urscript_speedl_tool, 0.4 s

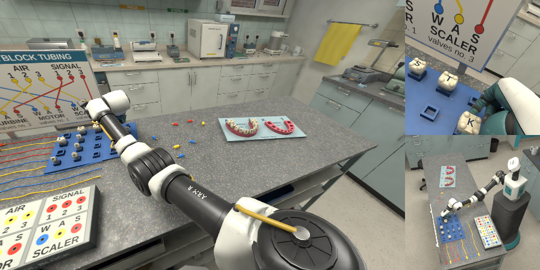R -384 464 570, -24 97 -11, -39 0 92, 14, tips 15 26 124, 15 65 125, 7 44 70, -10 40 62, -21 40 56. Base. Head -46 35. Camera 1385, 4 63 77, 100 -7 0

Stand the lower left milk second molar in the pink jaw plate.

speedl(in_tool([0.017, 0.001, -0.091, 0.00, 0.00, 0.02]), a=5)
rq_move(254)
set_thumb([0.000, 0.000, 0.000])
set_index([0.000, 0.000, 0.000])
set_middle([0.000, 0.000, -0.009])
set_ring([0.000, 0.002, -0.007])
set_little([-0.001, -0.001, -0.007])
set_base([0.000, 0.000, 0.000])
set_head([0.00, 0.00])
